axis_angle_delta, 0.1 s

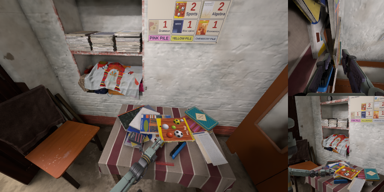R 678 -114 76, 76 -64 -10, 8 -6 99, 34. Base. Head 0 36. Camera 244 0 815, 81 0 -59, 0 -100 0

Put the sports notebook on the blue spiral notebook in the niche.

position: 2.5 -2.1 -0.3; rotation: 0.39 0.52 0.76 0.2
base: 0.0 0.0 0.0
